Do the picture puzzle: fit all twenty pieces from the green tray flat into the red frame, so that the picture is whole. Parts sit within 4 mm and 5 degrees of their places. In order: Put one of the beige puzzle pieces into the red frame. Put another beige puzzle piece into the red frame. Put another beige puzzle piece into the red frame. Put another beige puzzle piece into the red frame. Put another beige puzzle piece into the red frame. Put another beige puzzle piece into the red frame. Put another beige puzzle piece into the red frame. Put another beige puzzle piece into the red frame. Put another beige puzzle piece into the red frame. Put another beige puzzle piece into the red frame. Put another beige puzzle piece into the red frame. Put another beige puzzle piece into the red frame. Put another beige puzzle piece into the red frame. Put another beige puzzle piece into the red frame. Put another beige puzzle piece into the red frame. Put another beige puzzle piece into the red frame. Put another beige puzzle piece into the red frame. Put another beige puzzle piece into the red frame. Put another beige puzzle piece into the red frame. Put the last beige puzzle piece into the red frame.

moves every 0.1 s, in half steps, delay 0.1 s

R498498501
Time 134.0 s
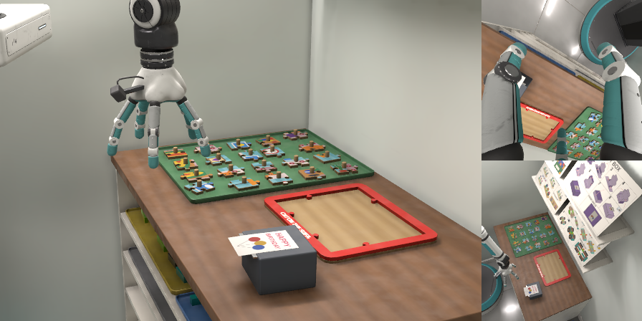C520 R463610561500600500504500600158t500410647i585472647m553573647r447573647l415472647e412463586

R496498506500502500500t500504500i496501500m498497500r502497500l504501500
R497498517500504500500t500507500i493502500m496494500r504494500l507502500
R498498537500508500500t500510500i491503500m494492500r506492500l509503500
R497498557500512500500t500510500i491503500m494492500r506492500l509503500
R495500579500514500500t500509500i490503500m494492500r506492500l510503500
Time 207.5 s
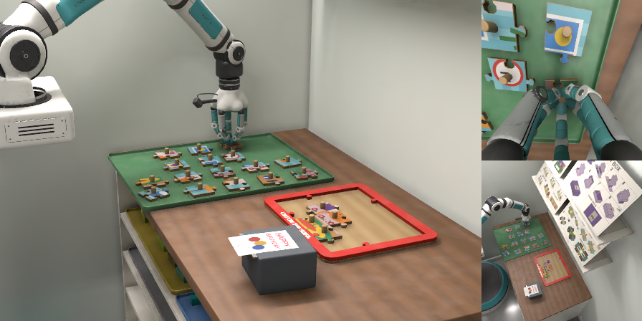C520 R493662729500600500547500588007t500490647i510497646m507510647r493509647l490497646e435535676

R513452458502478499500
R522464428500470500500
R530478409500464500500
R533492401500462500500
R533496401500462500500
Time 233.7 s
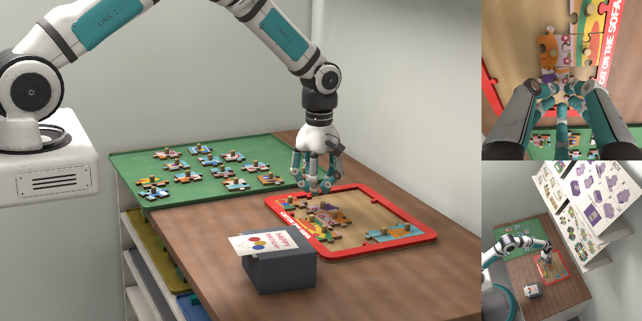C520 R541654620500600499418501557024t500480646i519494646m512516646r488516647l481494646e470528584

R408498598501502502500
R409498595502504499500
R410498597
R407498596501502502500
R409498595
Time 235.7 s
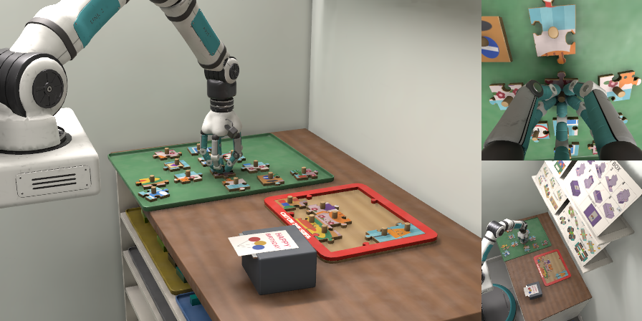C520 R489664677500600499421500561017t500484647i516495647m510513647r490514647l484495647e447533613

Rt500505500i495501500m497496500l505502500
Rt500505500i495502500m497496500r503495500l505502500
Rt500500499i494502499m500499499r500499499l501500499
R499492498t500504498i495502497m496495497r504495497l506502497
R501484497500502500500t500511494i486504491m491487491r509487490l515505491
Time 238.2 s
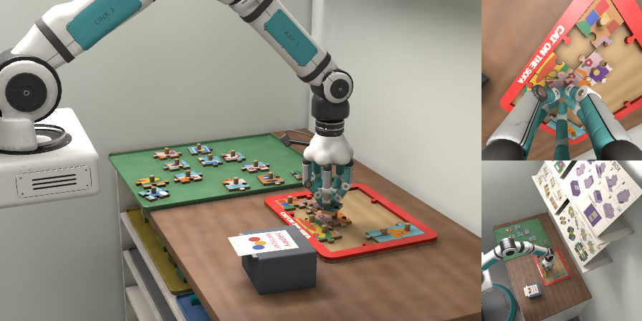C520 R549654596500600500600500509006t500490646i510497646m507509647r493510647l489497646e474526572

R557508418499570498500
R543518438499562498500
R524524463499546498500
R510524484500530500500m484481483
R501516497500514500500
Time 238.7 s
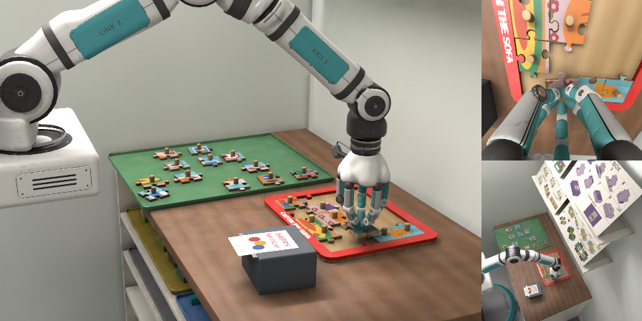C520 R562658577500600500587500451006t500490646i510497646m507509647r493510647l489497646e481534563

R500504500499504498500
R497498499
hold
Rm486480483
R498502501
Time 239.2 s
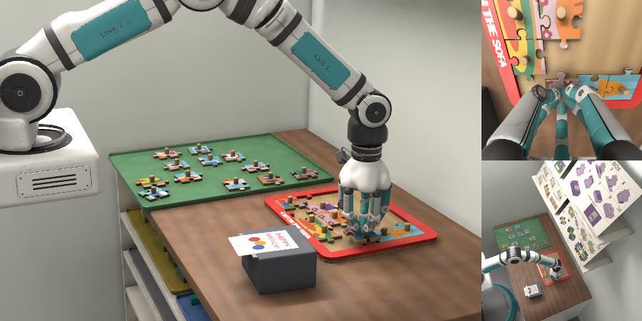C520 R562660577500600500584500446006t500490646i510497646m506509647r493510647l489497646e482535563

R497506504500502500500
R496510502
R497510499
R497510499
R499508498
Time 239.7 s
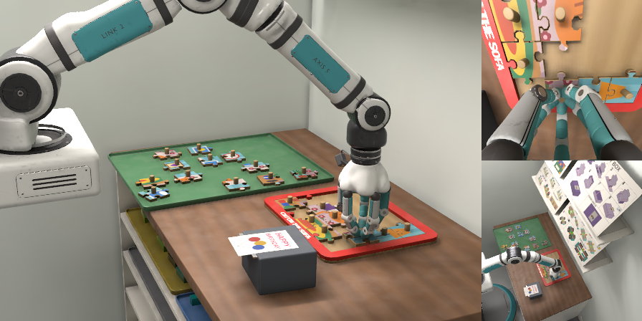C520 R562662577500600500583500445006t500490646i510497646m507509646r493510647l489497646e483537563

hold
hold
hold
R497500499t500509495i488504492m492490492r508489492l512504492
Rt500501500i499500500m500499500r500499500l501500500
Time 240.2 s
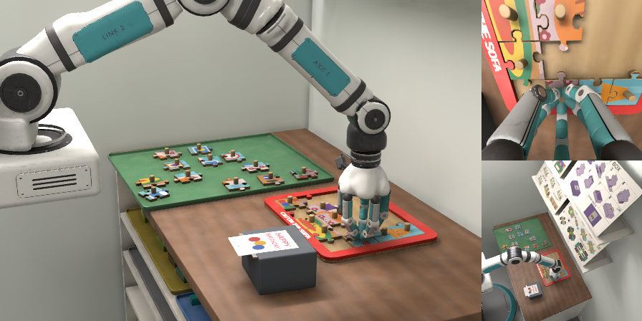C520 R562663577500600500583500445006t500490646i510497646m507509646r493510647l489497646e483537564

Rt500499500i500499500m500501500r500501500l499500500
Ri501500500
Rt500499499m500500499r500500499l500500499
Ri501500499m501500499r499500499l499500499
R499496498t500495499i504499499m503503499r497503499l496498499
R499492498t500493500i508497499m505506499r495506499l492497499
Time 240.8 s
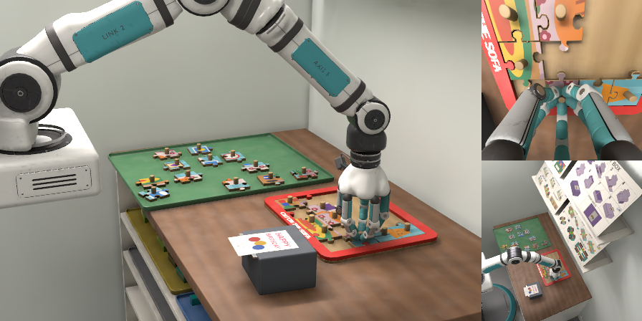C520 R562663577500600500583500445011t500487646i512496647m508511647r492512647l487496647e483537564

R500482500i507498500m504505500r496505500l494498500
R497474504500498500500i504499501m502503501
R488464517500490500500m500501501r500500501l499500501
R479460535500478500500
R466468566500464500500
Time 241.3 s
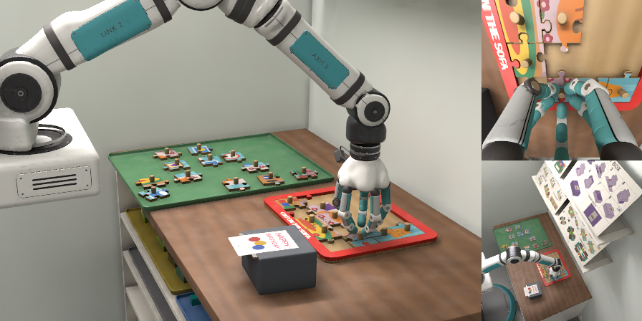C520 R561659579500600500585500448025t500480646i519494647m512516647r488517647l481494646e481534564

R453484593500452500500
R445494608500448500500
R443496614501448502500
R441498615501448502500
R443498614500446500500
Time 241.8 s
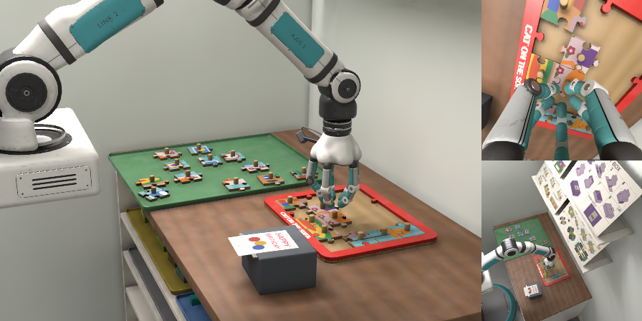C520 R549654603500600499599500487024t500480646i519494647m512516647r488516647l481494647e474528575

R442498612502446499500
R442498612503448501500
R443498614501448502500
R443498614501448502500
R442498612500448500500
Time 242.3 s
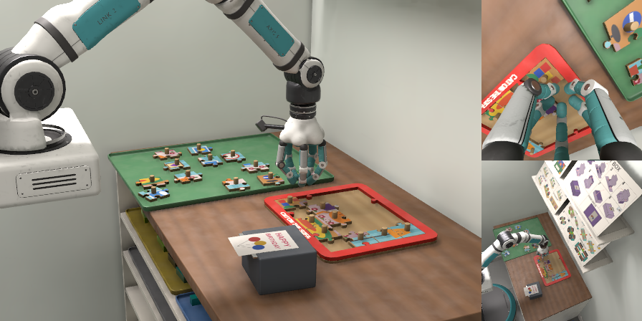C520 R534654634500600499593500536024t500480646i519494647m512516647r488516647l481494647e467529590

R445498606502448499500
R454502590503452501500
R462510568501458502500
R475514544500470500500
R486514525502480499500
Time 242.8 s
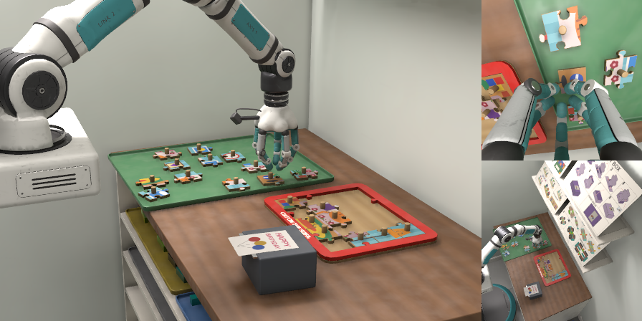C520 R521656660500600499568501573024t500480646i519494647m512516647r488516647l481494647e461534603

R494508510
hold
hold
R498502496t500501500i498500500m499498500r502498500l502500500
R499522498t500505500i495501500m497496500r504495500l505501500
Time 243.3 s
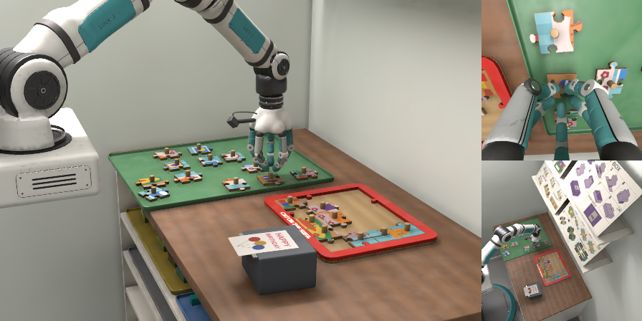C520 R519658664500600500562500579024t500480646i519494647m512516647r488516647l481494647e461536605

R499540498m497496500
R499530498t500505500i495502500m497495500r504495499l505502500
R499506498t500505500i495502500m496495500r504494499l505502500
Rt500505500i495502500m496496500l505502500
Rt500500499i494502500m496495500r500499500l505502500
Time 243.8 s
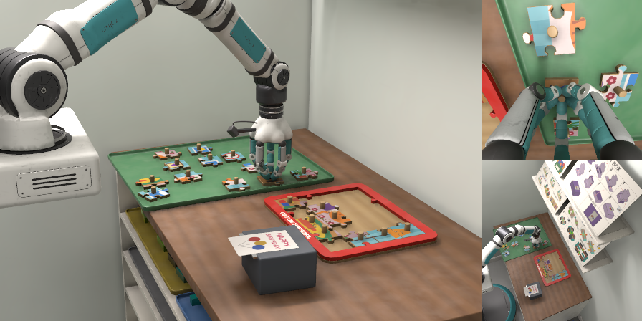C520 R519664664500600500562500579010t500487647i513496647m508510648r493510647l487496647e462539606

Rt500499499i499500499m499499499l506502499
Rt500506497i492503495m495493495r505493495l507502495
R498492496t500513494i484505489m490486489r511485489l516505489
R500482496500498500500t500518490i476508483m485479483r516479483l523508483
R503464487500490500500t500518489i475508482m484478481r516479482l524508482
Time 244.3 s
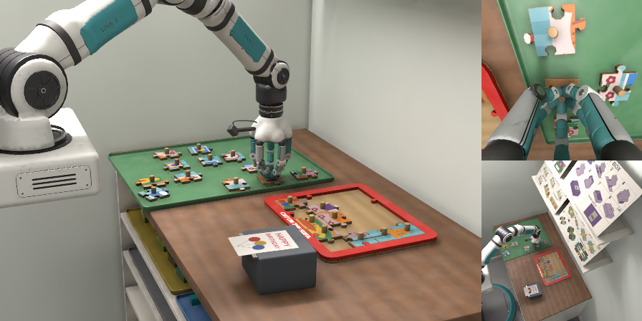C520 R519663664500600500562500579007t500488646i511496647m507509647r494509647l489497647e462539606

R507454474500482500500m485479482
R514456453500474500500l523507483
R519470435500466500500
R523484426500462500500
R524494423500462500500
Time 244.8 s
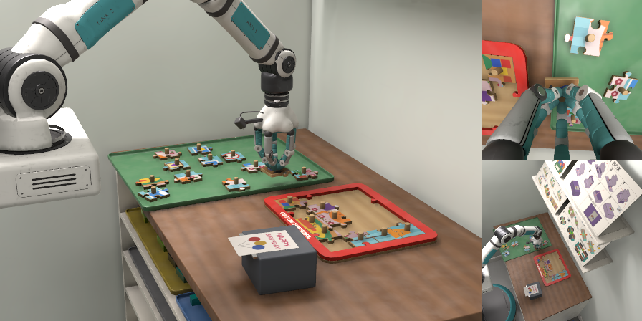C520 R523654653500600500542500591006t500489646i511497647m506509647r494508647l490497646e461530600

R523498421500462500500
R523498421500462500500
R524498423500462500500
R524498423498462501500
R523498421498462501500
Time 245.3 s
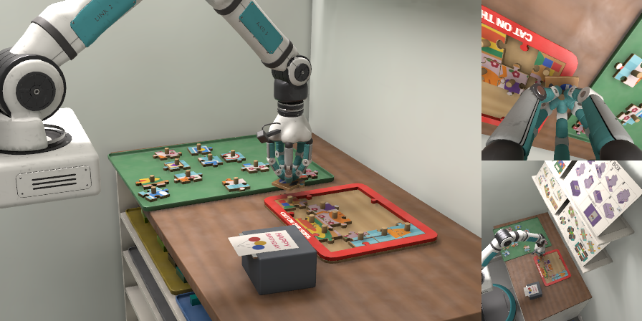C520 R529654633500600501508499600005t500486648i512502646m505508646r496506646l491498645e464525590

R523496421500462500500
R523498421500462500500
R526498422499462498500
R524498423499462498500
R524498423500462500500
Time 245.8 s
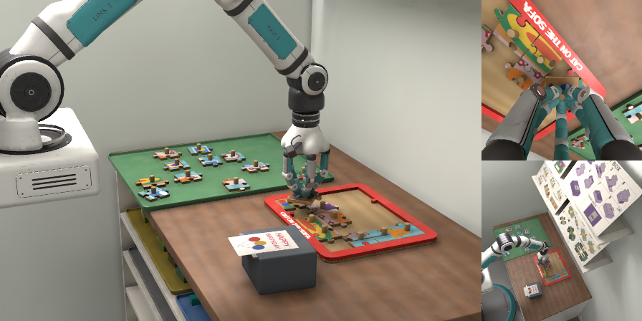C520 R536654612500600500473500596005t500486648i512501647m505508646r495506646l491496646e468523580

R523498421500462500500
R523498421500462500500r514482484
R523498421499462498500
R524498423499462498500
R524498423500462500500
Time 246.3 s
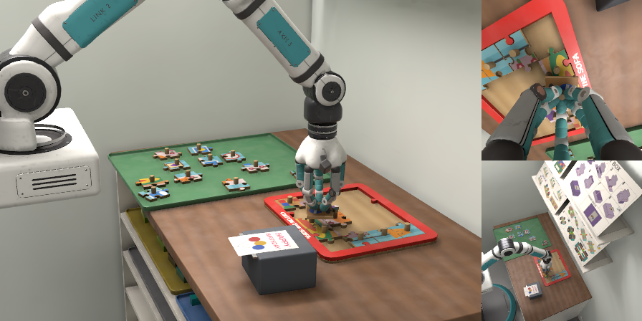C520 R543654592500600500441500581005t500486648i512501647m504508646r495506646l491496646e471522571

R524500423498462501500
R521510427498466501500
R519520435500470500500
R512524456499478498500
R505524479499484498500
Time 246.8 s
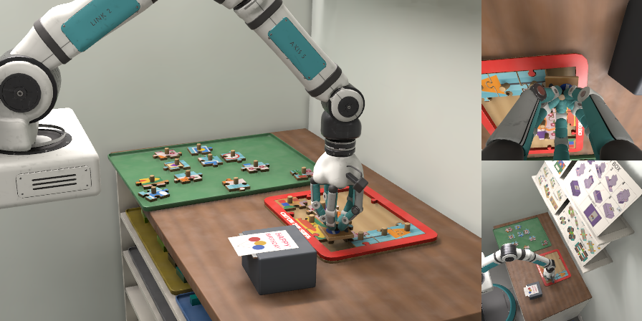C520 R549657573499600500419499558005t500486648i512501647m504508646r495506646l491496646e475524562

R500514496
hold
hold
hold
hold
R496500502500496500500
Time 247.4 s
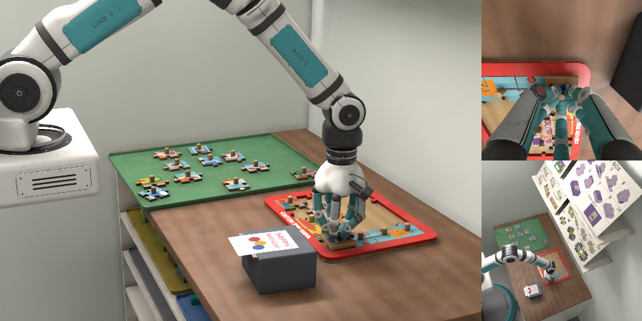C520 R549660572500600500416500554005t500486648i512501647m504508646r495506646l491496646e477526561

R496500504
R496502502
R499506498
R499510498
R500510500
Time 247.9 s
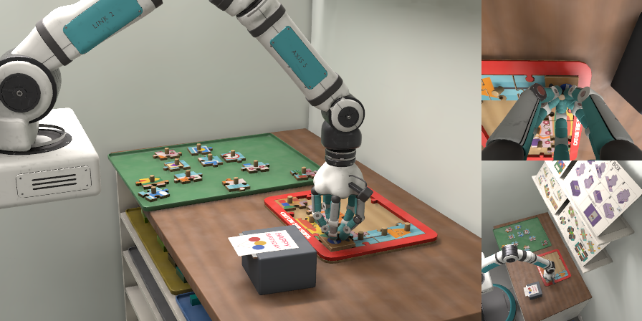C520 R549661573500600500415500553005t500486648i512501647m504508646r495506646l491496646e477527561

R498508501
R497504499
hold
hold
Rt500510495i486502493m493489493r508490493l511505493
Rt500501500i499500500m500499500r500499500l501500500
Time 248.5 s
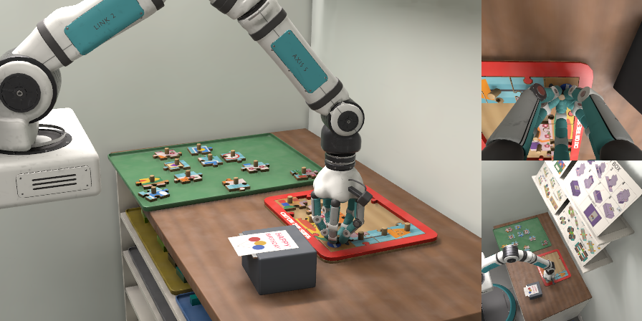C520 R549663573500600500415500553005t500486648i512501647m504508646r495506646l491496646e478528561

Rt500499500i501500500m501500500r500501500l499500500
Rm500500499r500500499
Rt500499499i500500499m500500499r500500499l500501499
Rm500500499r500500499l500501499
Rt500495499i503498499m502503499r498503499l496499499
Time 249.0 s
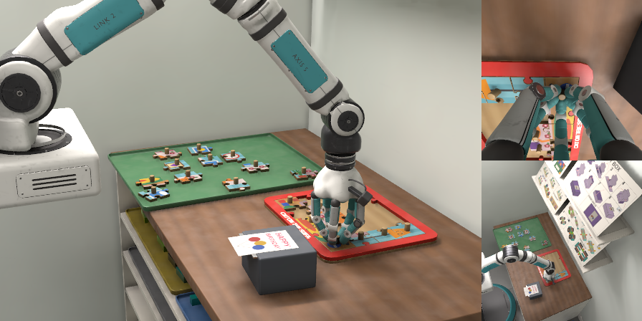C520 R549663573500600500415500553010t500484648i515501648m506510647r493508647l489494646e478528561

Rt500493499i505495499m505506499r495508500l492499500
Rt500491499i508494499m507509499r494511500l489498500
Rt500491500i510493500m508510501r493512501l487497501
Rt500494500m507508501r494509501
hold
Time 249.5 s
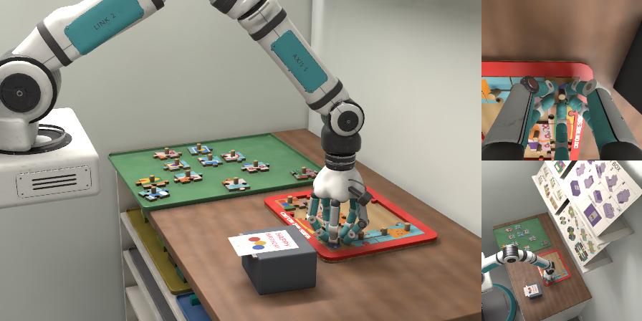C520 R549663573500600500415500553030t500475647i522495646m512519646r487518646l479493646e478528561

Ri502498500
hold
R499494498
R499484498
R499476498
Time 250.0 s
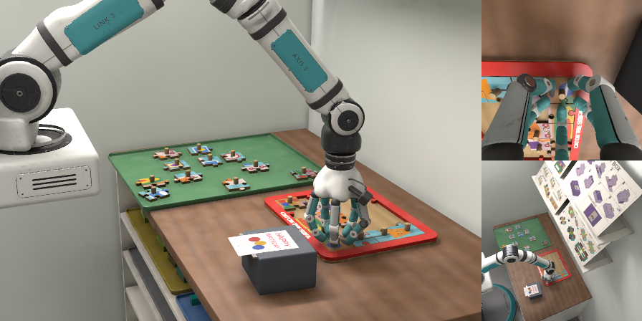C520 R549662573500600500415500553041t500472647i527491646m517523647r483523647l473491647e478528561

R497472499
R497478499
hold
hold
hold
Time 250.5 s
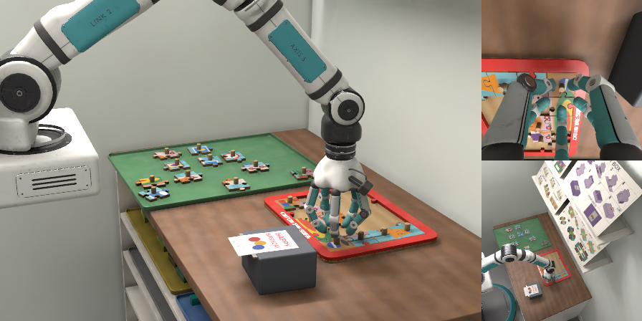C520 R549658573500600500415500553041t500472647i527491646m517523647r483523647l473491647e476525561

R496494502t500504500i497501500m498497500r503497500l503501500
R493488508t500505500i495501500m497496500r503495500l504502500
R482484522t500505500m497495500r503495500l504502500
R466484539t500505500i495502500m497495500r503495500l505502500
R452488560t500504500i496502500m497496500l505502500
R441494574t500505498i494502497m496494497r505494497l506502497
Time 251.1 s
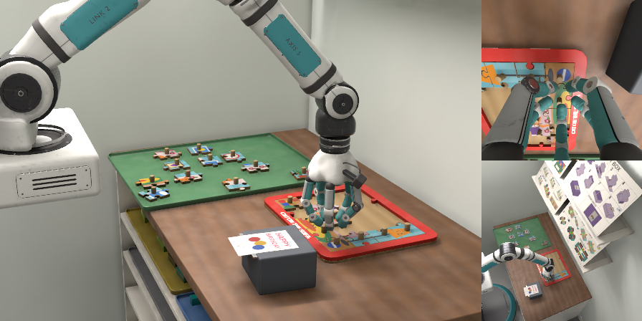C520 R545655578500600500415500553030t500477647i522492647m514519647r486518647l477493647e473522563

R436496581500498500500t500501500i499500500m499499500r501499500l501500500
R432498583i499500500l500500501
R433498585r499502501l499500501
R432498583
R432498583
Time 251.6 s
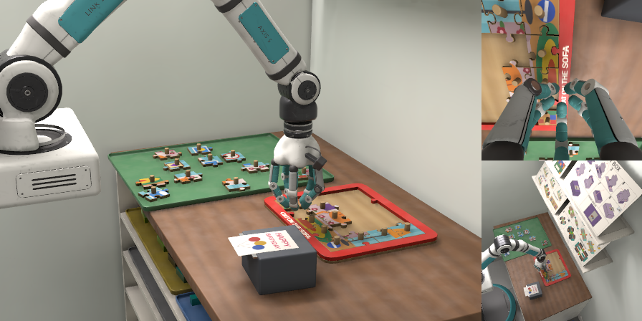C520 R528654599500600499415501552024t500480647i519494646m512516647r489516647l481494647e465516574

R432498583
R434498582503498501500
R434498582
R432498583
R432498583
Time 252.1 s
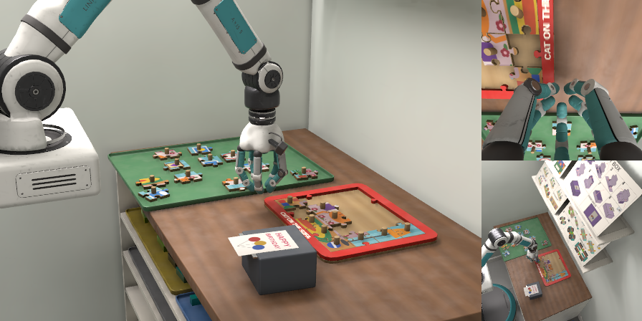C520 R511654622500600500414500551024t500480647i519494646m512516647r488516647l481494646e456514585

R434498582
R434498582
R432498583
R432498583500498500500
R434498582
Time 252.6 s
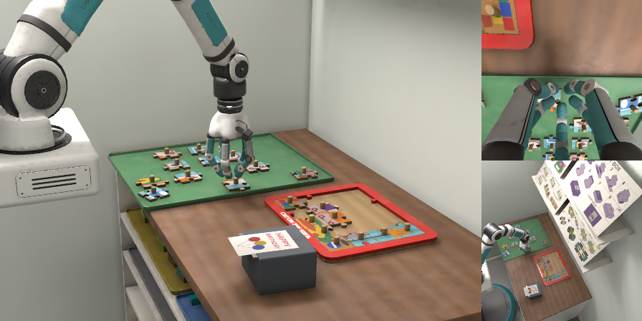C520 R493654645500600500414500551024t500480647i519494646m512516647r488516647l481494646e447515596

R434498582
R434498582
R433498585
R433498585503498501500
R434498582
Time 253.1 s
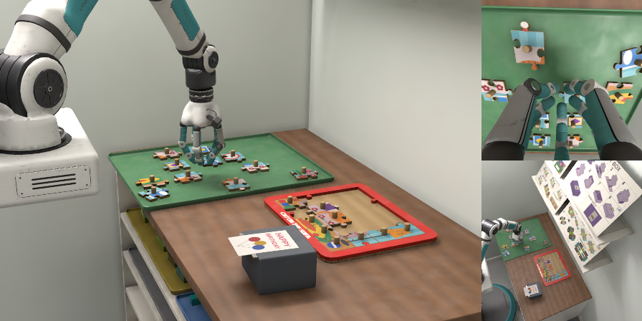C520 R475654668501600499414501551024t500480647i519494646m512516647r488516647l481494646e439519607

R437500576
R445506565
R460512549
R475516530
R487512513
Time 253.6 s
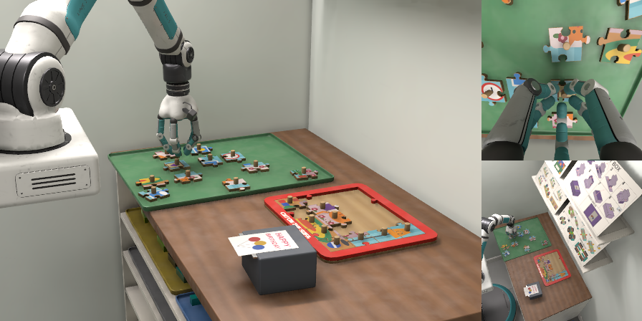C520 R460656688500600500413501550024t500480647i519494646m512516647r488516647l481494646e432526616

hold
R497498499
hold
hold
R499510498t500504500i498501501m497497500r502497500l503501501
R497534499t500505500i496501501m497495500r503496500l504501501
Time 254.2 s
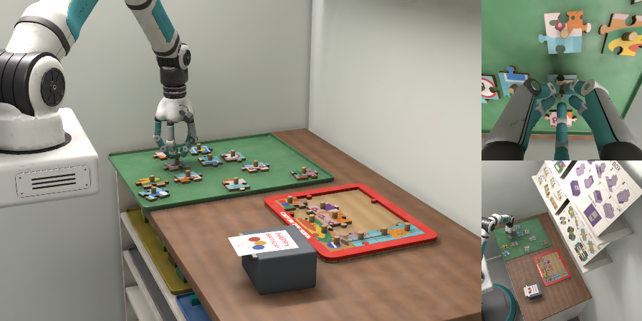C520 R458658690500600500413500550024t500480647i519494646m512516647r488516647l481494646e431527618

R496538497t500505500m497495500r503495500l505501500
Rt500505500i494502500m496495500r503495500l506502500
R499498498t500505499i494502499m496495499r503495499l506502499
Rt500505499i494502499m496495499r504495499l506502499
Rt500501499i494502499m499499499r501499499l504501499
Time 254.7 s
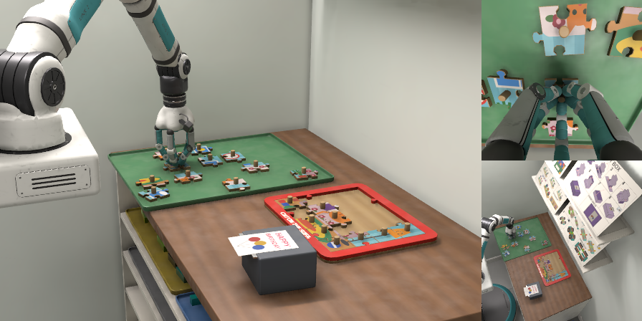C520 R458664690500600500413500550010t500487647i513496647m508510647r492511647l487496647e432531620

Rt500504498i494502497m496495497r504495497l506502497
R499494498t500510494i486505490m491487490r509488490l515505490
R499488498t500516491i478507484m486480484r514481485l523507484
R504474494t500517489i477508482m485479482r515480482l524508482
R513458487i477508483r514480483
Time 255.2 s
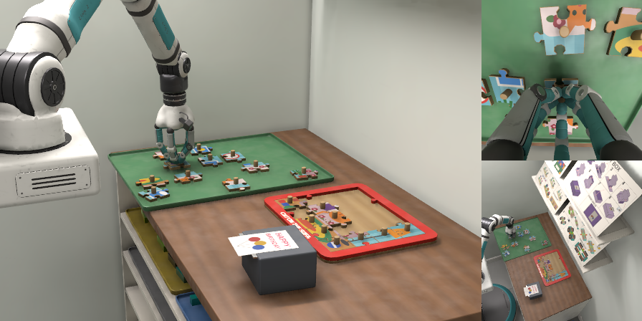C520 R458662690500600500413500550006t500489646i510496646m507509647r493509646l489496647e432530620

R534452474
R560462454
R581478439l523507483
R589490433
R589496433500502500500
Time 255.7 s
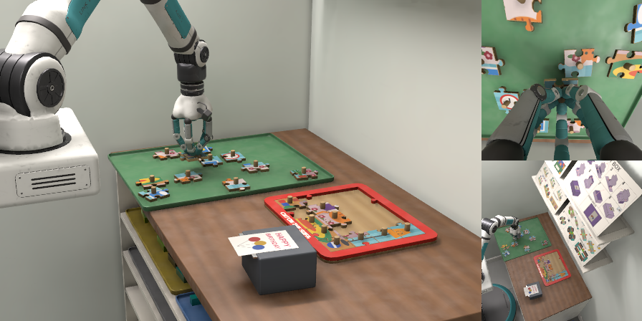C520 R473654679500600500413500550006t500489646i510497646m507509647r493509646l489497646e437523612

R589498436
R589498436
R589498433
R589498433
R589498433499502498500
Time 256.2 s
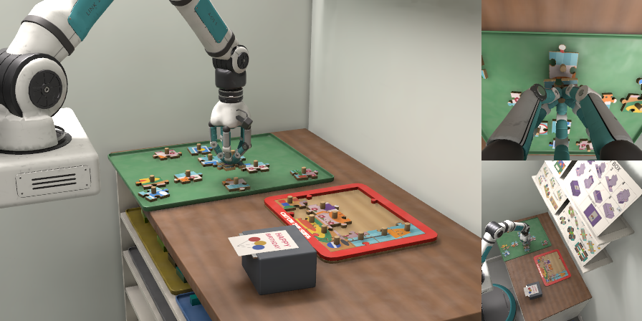C520 R497654662499600501414499551006t500489646i510497646m507507646r494509646l490495646e448522604

R589498433
R589496433
R588498434t500510494i487505491m490487490r508483489l516510489
R588498434500502500500
R588498434i487505491r508483489
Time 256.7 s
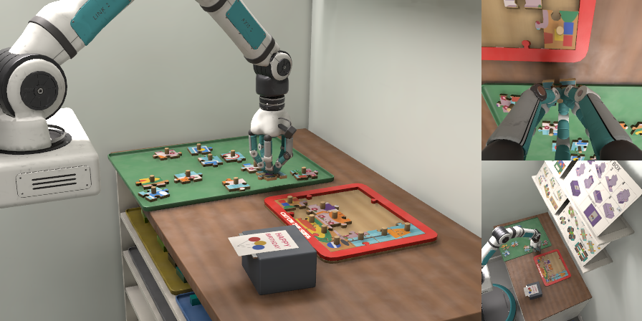C520 R521654645500600500414500552006t500490646i508497645m506508646r496512647l489492647e460525596

R590496435l517510488
R590498435i486505490m489486489r509482488l518510488
R589498433499502498500
R588498434t500512492i484506488m488484487r510481486l519511486
R588498434t500513492l520511486
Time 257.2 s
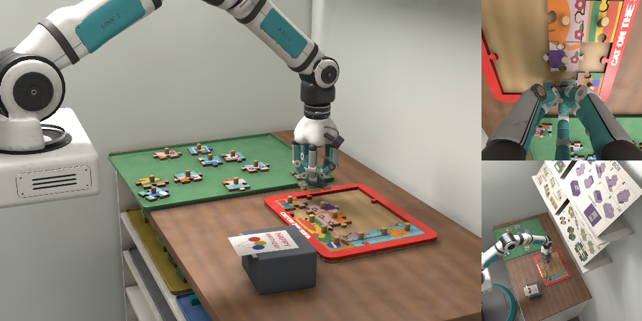C520 R545654628499600500415500553006t500489646i508497645m506508646r496512647l489492647e471532588

R589498433i483506488m488484486r510480486
R589498433l521511485
R589498433499502498500m487483486r511479485
R588500434t500514491i482506487
R581506439m487483485r511479484l522512484
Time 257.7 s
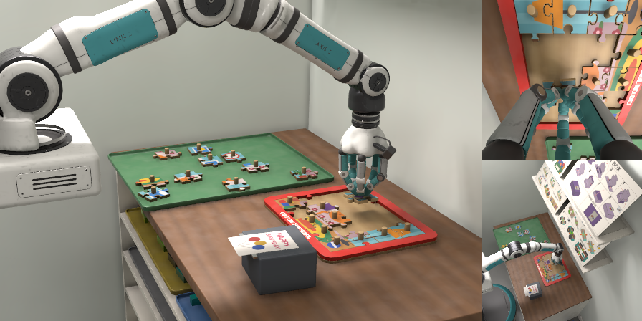C520 R570654610500600500416500554006t500489646i508497645m506507646r496512647l489492647e483545579

R568514448t500515491i480507486m486481484r512478483l523512483
R547522463
R522526482
R506520495t500515490
R501508497500502500500i481507485
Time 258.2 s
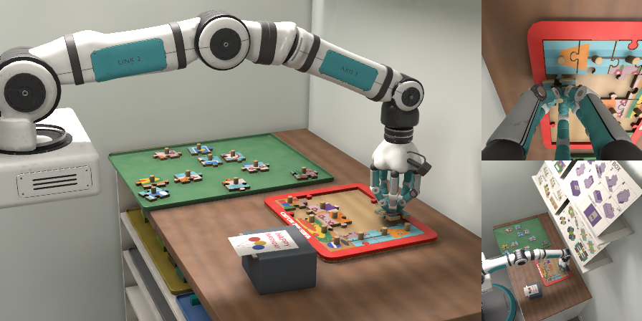C520 R583659601500600500416500554006t500490646i508497645m506507646r496512647l489492647e490563574

hold
hold
hold
R496498497504504498500
R493498495510514497500
